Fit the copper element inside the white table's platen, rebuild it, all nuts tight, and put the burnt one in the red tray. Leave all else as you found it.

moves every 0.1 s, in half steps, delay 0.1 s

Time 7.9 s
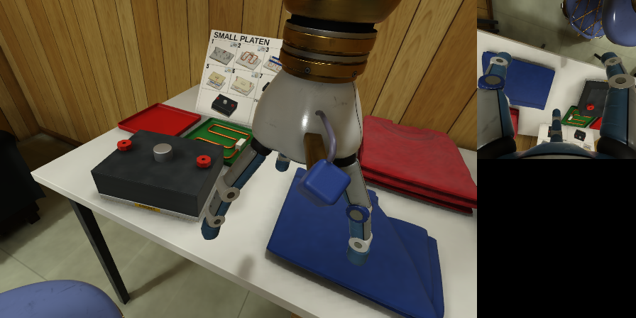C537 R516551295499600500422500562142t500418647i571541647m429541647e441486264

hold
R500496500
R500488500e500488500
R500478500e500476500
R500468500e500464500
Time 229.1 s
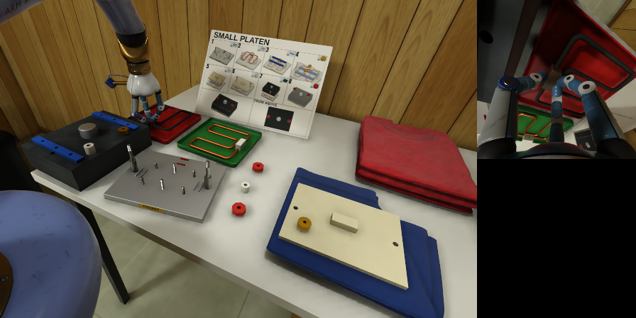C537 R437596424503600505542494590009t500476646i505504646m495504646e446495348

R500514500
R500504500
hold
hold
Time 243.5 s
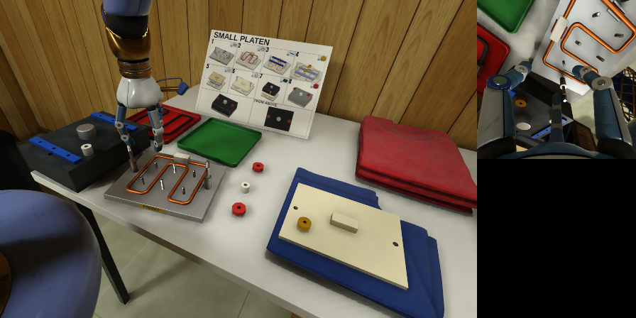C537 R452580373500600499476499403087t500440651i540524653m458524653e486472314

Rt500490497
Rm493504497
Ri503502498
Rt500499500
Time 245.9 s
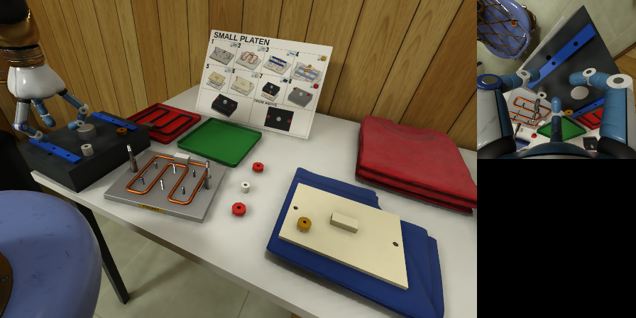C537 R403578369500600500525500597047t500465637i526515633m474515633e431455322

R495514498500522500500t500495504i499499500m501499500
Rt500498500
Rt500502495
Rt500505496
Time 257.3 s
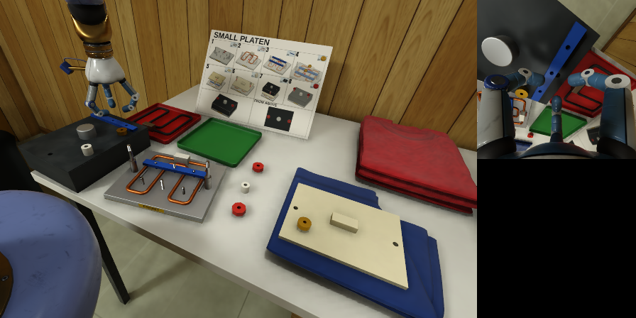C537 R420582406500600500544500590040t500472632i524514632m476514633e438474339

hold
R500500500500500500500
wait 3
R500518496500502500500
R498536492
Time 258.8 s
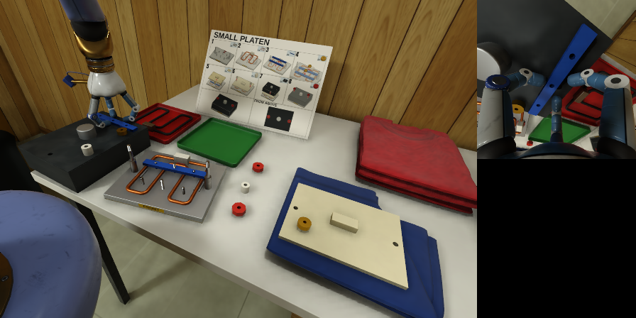C537 R419590405500600500545500589035t500475632i522513632m478513632e437478342

Rt500498500i496497500m504497500
Ri496497500m504497500
Ri496497500m504497500
Ri496498500m504498500
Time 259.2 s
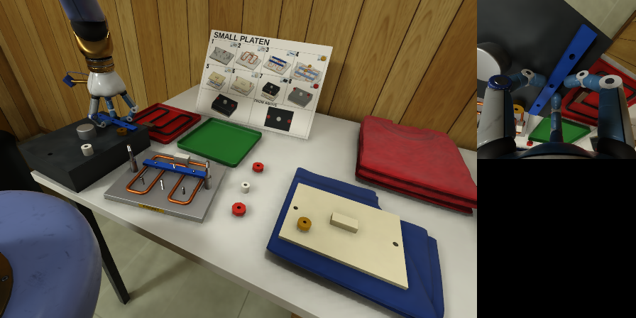C537 R419590405500600500545500589027t500475632i518510632m482510632e437478342

Ri496498500m504498500
Ri496498500m504498500
Ri496498500m504498500
Ri496498500m504498500
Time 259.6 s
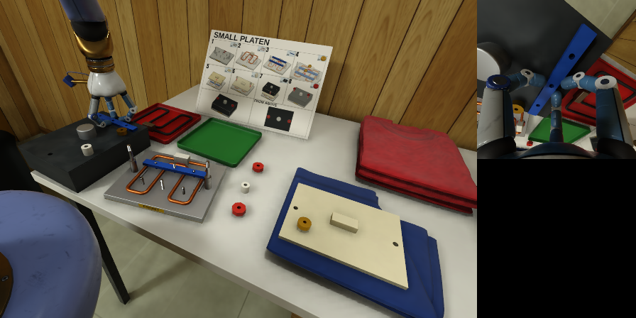C537 R419590405500600500545500589021t500475632i513508632m487508632e437478342

Ri496498500m499500500
Ri496497500
Ri496497500m498501500
Ri496497500
Ri496497500
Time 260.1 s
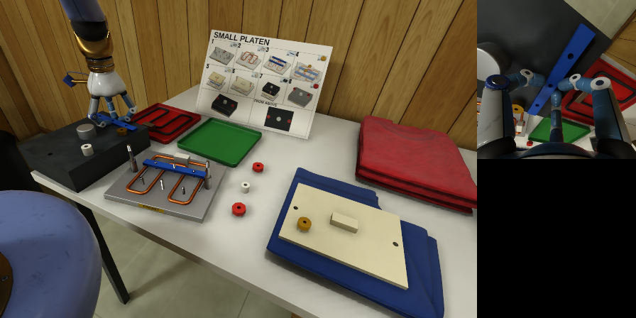C537 R419590405500600500545500589018t500474632i508506633m487508632e437478342

Rt500504500i499499499m501499499
Rt500507499i497497497m504498498
Rt500509497i495496495m507496496
Ri494494494
hold
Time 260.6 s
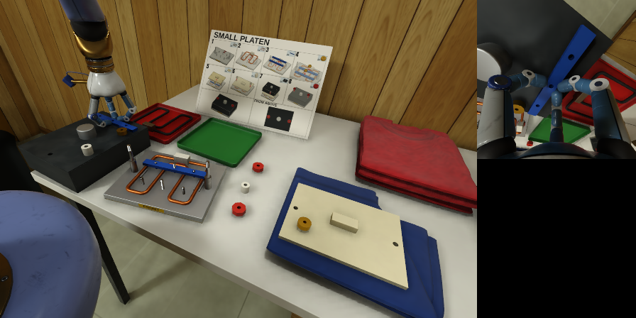C537 R419590405500600500545500589013t500477632i506507632m490507631e437478341

Ri496493495m502497498
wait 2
R500488500
R502472499
R504452495500498500500i497492495m501496498
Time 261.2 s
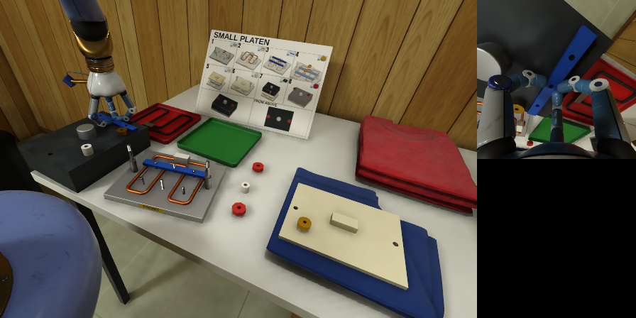C537 R419589405500600500545500589013t500477632i506507632m491507631e437478341

R510438488500496500500
R528436467500494500500
R548446446500492500500
R562468429499492498500
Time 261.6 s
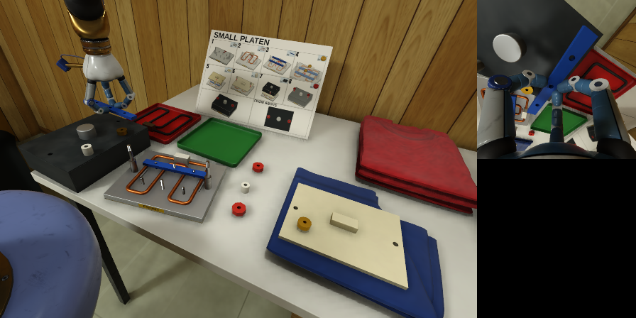C537 R422578402500600501543499590013t500477632i506507632m491507631e439469335

R569488421497492499500
R570498418497492499500i497491496m501497499
R572500417498492501500e541464449
R572500417498492501500e539468450
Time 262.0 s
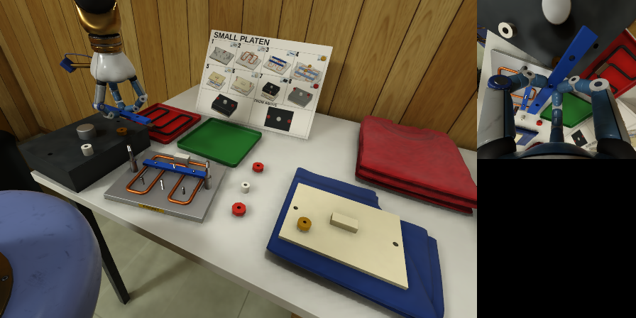C537 R436573386500600501537499593013t500477632i506507632m491507631e446457324

R573500419497492499500e532470449
R570500418497492499500
R570504418497494499500
R568518424497494499500
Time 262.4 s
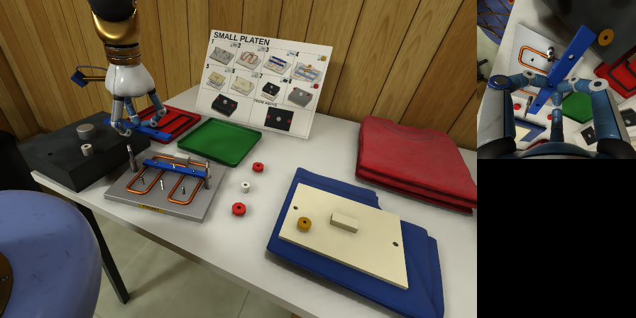C537 R451573368500600501531499595012t500477632i506506632m491507631e453450312

R560538433497492499500i498491495m500497500
R539558455500492500500
R521570475500494500500
R508562489i495495495m503497496
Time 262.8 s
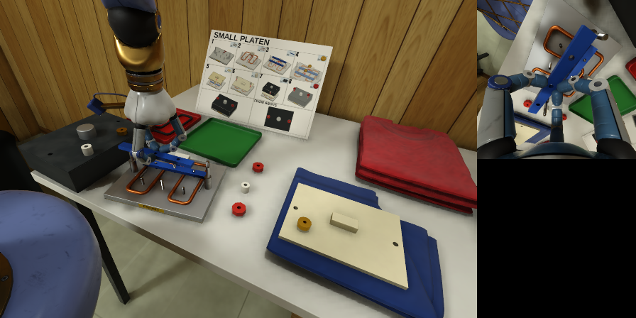C537 R464581354500600501526499597012t500477632i506506632m491507631e460450309

R503542496499498498500
R500520500
R500508500
hold
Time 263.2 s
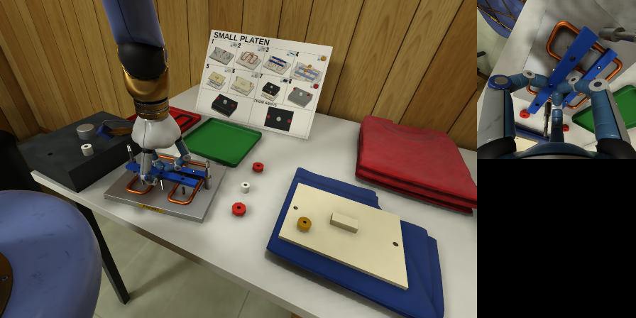C537 R465591353500600500524500597012t500477632i505507632m492507630e462456315

hold
hold
R500500500i497494496m502497498
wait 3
R497506504505496497500
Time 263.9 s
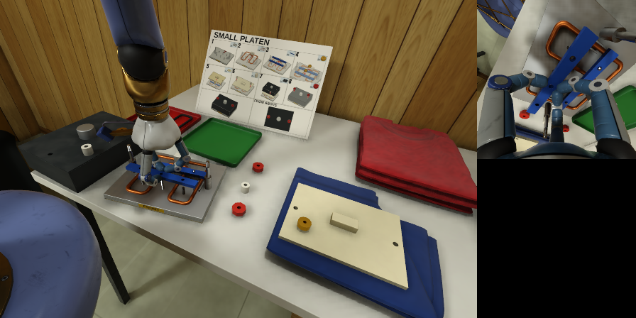C537 R465592353500600500524500597012t500477632i505507632m491507630e462456316

R496512505508494494500
R495510503506494495500
hold
hold
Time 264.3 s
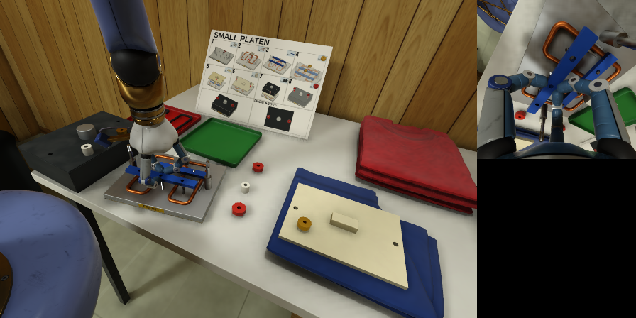C537 R464594354503600504520495598012t500477632i505507632m491507630e459456318

hold
R500500500
Ri497493496m501497499
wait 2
R500502500499502498500
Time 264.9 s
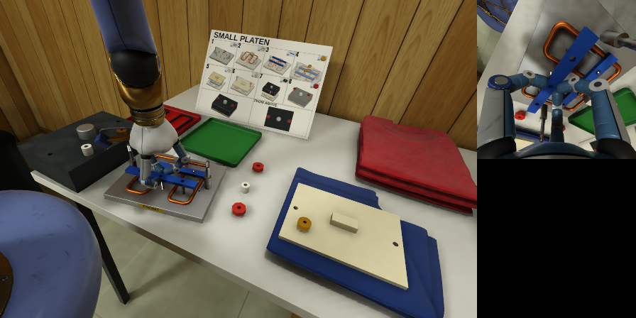C537 R464594354503600504520495598012t500477632i505507632m491507630e458456318

R501502502496502497500
R501504502
R500506500
R499504498
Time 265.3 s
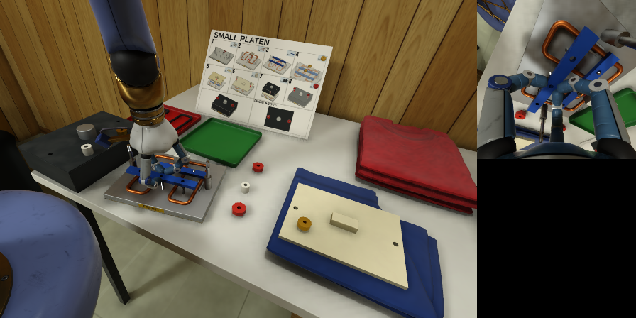C537 R464594354505600503521496598012t500477632i505507632m491507630e458457319

R500504500
hold
hold
hold
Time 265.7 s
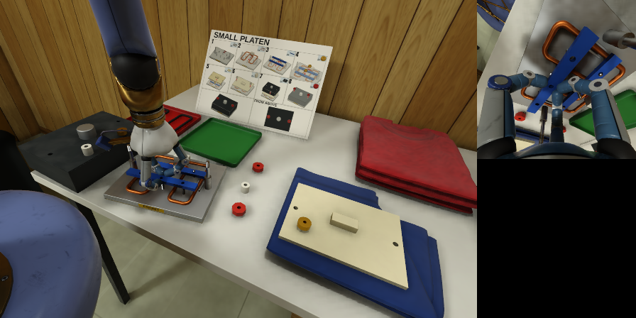C537 R464595354505600503521496598012t500477632i505507632m491507630e457457320

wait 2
R500508500
R499516498501500497500
R499520498
R499518498501500497500t500507496i498492496
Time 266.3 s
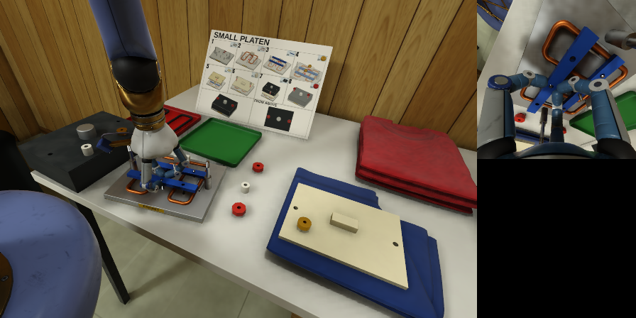C537 R464597354505600503521496598012t500477632i505507632m491507630e457458321

R502510499
hold
R500502500
hold
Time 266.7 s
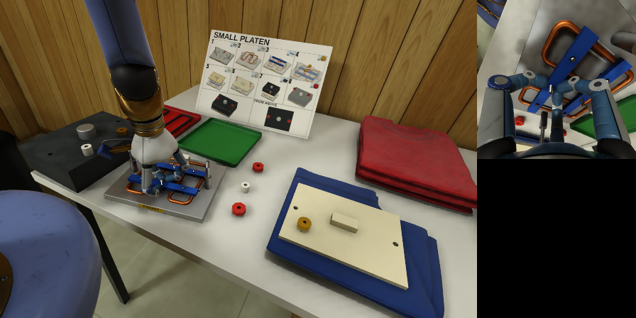C537 R464599353507600503521495598012t500477632i505506632m491507630e455460324

hold
R500500500t500505497i498495497m500498499
R500498500t500502499i499498499m500499500
Rt500499500i501500500m499500500
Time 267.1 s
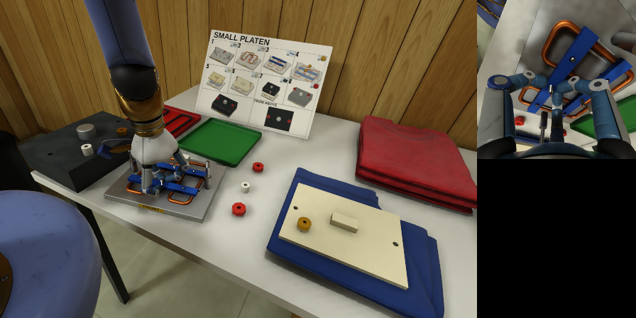C537 R464599353507600503521495598012t500477632i505507632m491507630e455460324

Rt500499500i501501500m499501500
Rt500498500i502501500m498501500
Rt500498500i502501500m497501500
Rt500495500i508503500m493504501
Rt500495500i514505500m490505501
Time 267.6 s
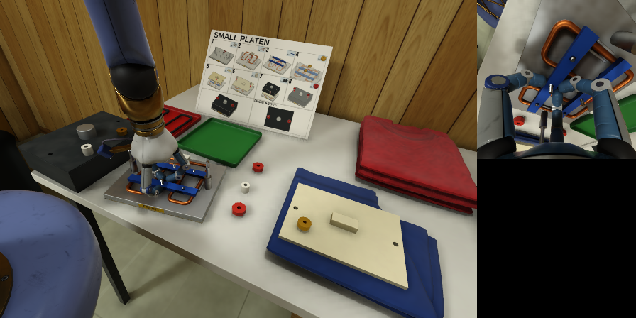C537 R464599353507600503521495598018t500474632i507508632m489508630e455460324

Rt500498500m491504501
Rt500502500i509503501m494502501
R500496500t500504500i504501501m497501501
R500478500t500504500
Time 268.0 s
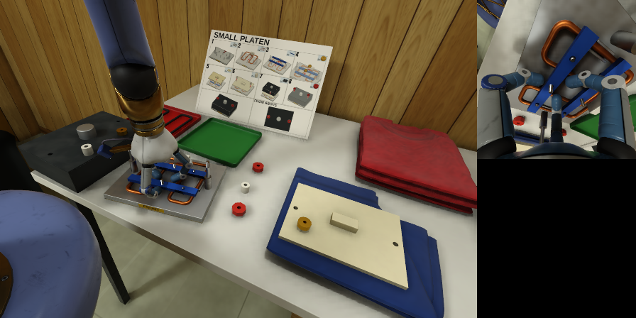C537 R464599353507600503521495598035t500472632i520513632m480512632e455460324

R500456500
R496434502499500503500
R493424508497500506500
R479436525495500507500
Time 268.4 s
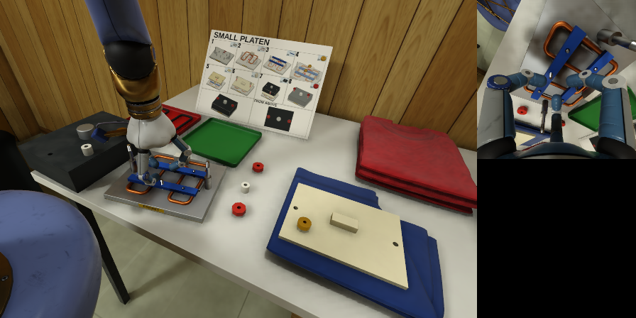C537 R463586354505600503521496598033t500475632i521513633m479512632e456452313

R466456538495500507500
R465478541497498506500
R472492533498500505500
R484498517
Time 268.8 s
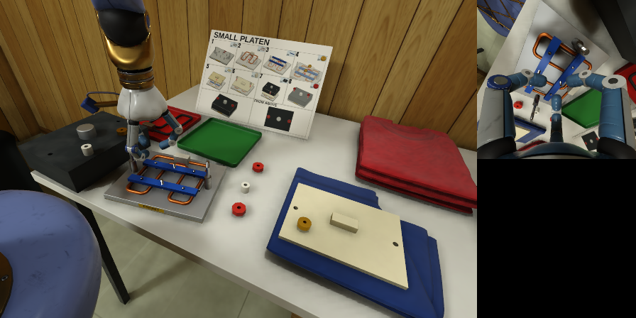C537 R457580361501600500521500598033t500475632i521513633m479512632e456451312

R494500505
hold
hold
Rt500498502i503501502m498501502
Rt500486510i513507510m487507510
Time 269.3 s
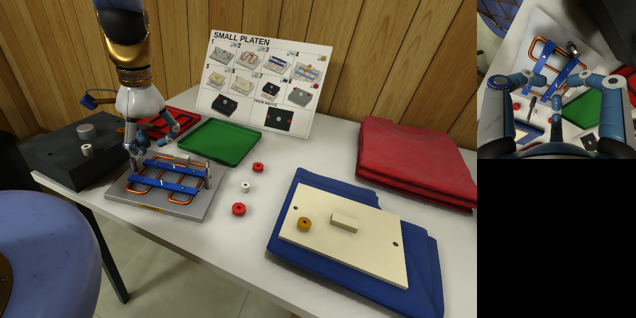C537 R456580362500600500521500598033t500475632i521513633m479512632e456452313

Rt500469516i531517516m469518516
Rt500457513i540523513m459523513
Rt500461505i536521504m464521504
Rt500472498i523513498m477513498
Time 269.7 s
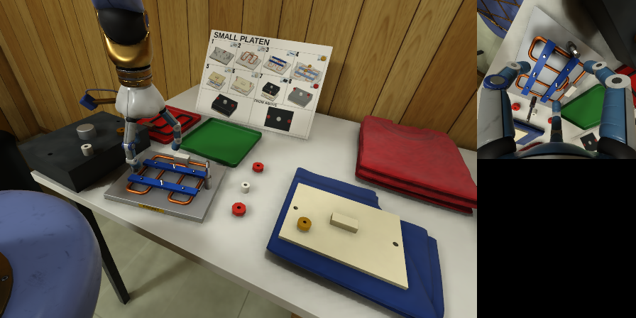C537 R456580362500600500521500598110t500438649i555532650m445532649e456452313

hold
hold
Rt500498500
R493498508500482500500t500510500i495498500m505497500e510504502
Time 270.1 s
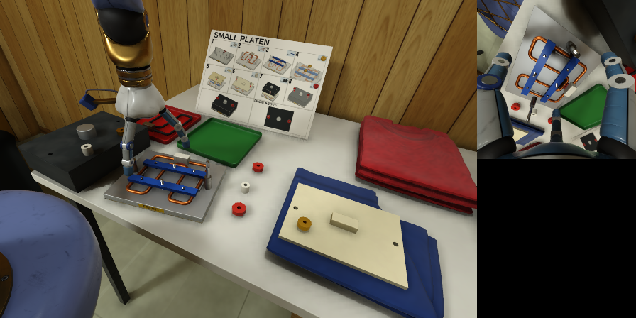C537 R456580362500600500521500598142t500418646i571540647m429541647e456452313

R478498523500450500500t500515500i490495500m510494500
R467498535500424500500t500512500i490495500m510494500
R460496544499408498500t500507499i491495499m510495499
R457494547499400498500t500505500i491495500m510495500
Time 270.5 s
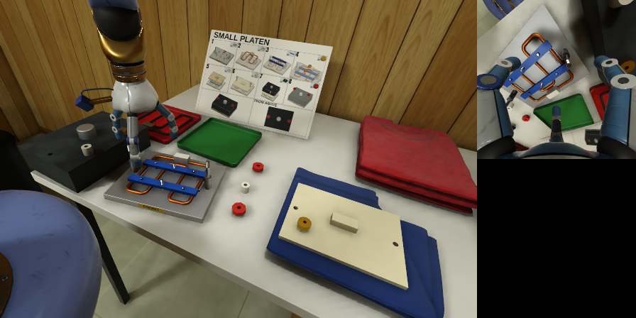C537 R451580368500600500480500598123t500432647i561535647m439535647e458454315

R455496548500398500500t500505500i491494500m510494500
R455496548500398500500t500505500i490494500m511494500
R455496548500400500500t500506500i491494500m510494500
R455496548500400500500t500507500i490495500m510494500
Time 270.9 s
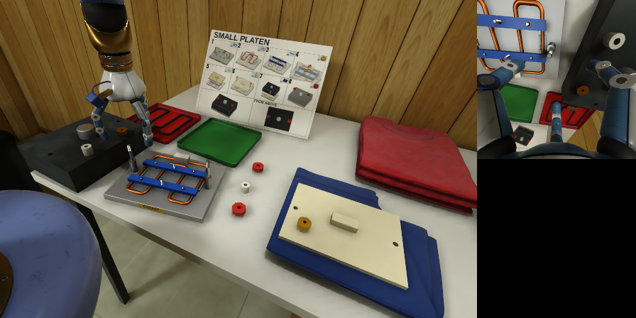C537 R441579378501600499418501557101t500438647i550529647m452528647e460460321

R455496548501398502500t500508500i490494500m510494500
R462498540501412502500t500508500i490494500m510494500e515538528
R472502528502436499500t500508500i490494500m510494500e509530522
R484504517502462499500t500508500i489494500m510494500
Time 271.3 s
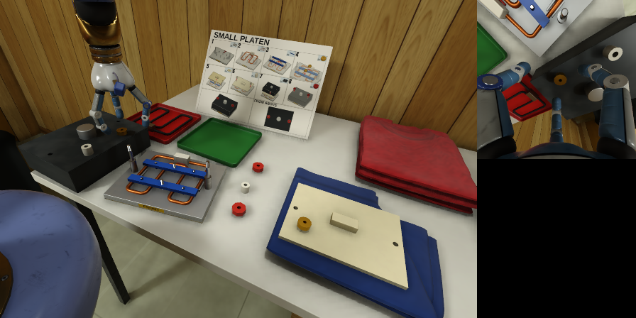C537 R432579388500600499400500491077t500448647i538522647m463521647e463468328

R493504508503482501500t500510500i489494500m511494500
R496502502t500512500i489494500m510494500
R500500500500500500500t500512500i495497500m505497500
R500500500t500512500i495497500m504498500
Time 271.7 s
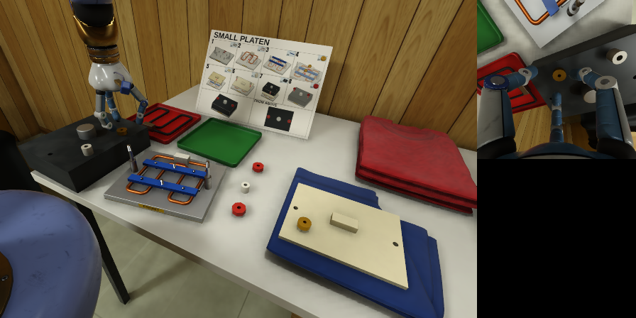C537 R431579389500600500402500479048t500462647i525515647m475514647e464471330

Rt500509500i499499500m501500500
Rt500502499i493496498m506497498
Rt500502500i499499500m501500500
Rt500501500i498499500m501499500
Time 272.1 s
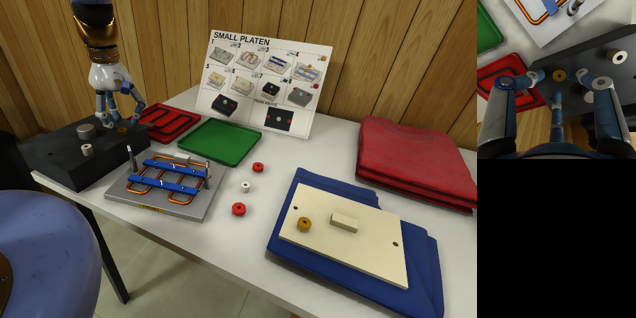C537 R431579389500600500402500479038t500469646i522513646m478513646e464471330

Rt500505499i496498498m503498499
Rt500501500i501501500m499500500
R499506498t500501500i500500499m501500500
R496516493t500501501i503502501m497502501
R495524491i502501501m498501501
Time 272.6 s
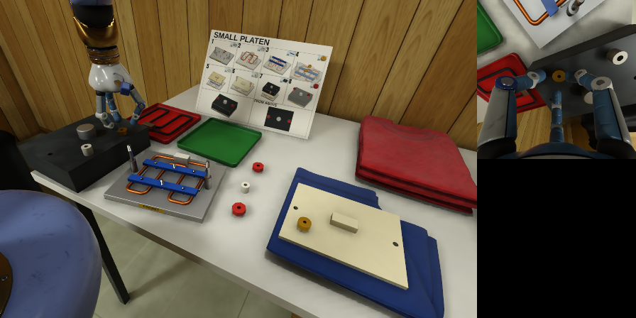C537 R431580389500600500402500479035t500472646i521512646m479512646e464471330

R497526495
R499520498
R500510500
hold
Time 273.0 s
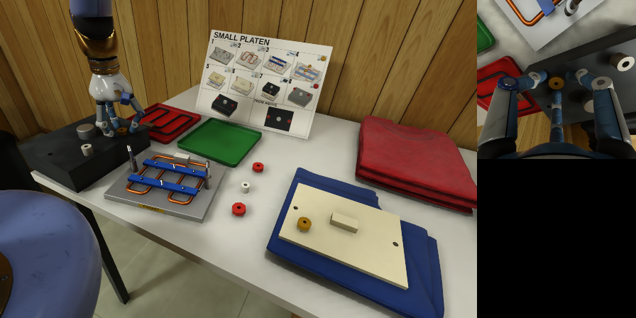C537 R430585388500600500402500479037t500473647i523513647m477513647e463473332

hold
Rt500503500i497498500m503498500
Rt500505500i495497500m505497500
Rt500506500
Rt500505500i495497500m505497500
Rt500505500i495497500m505497500
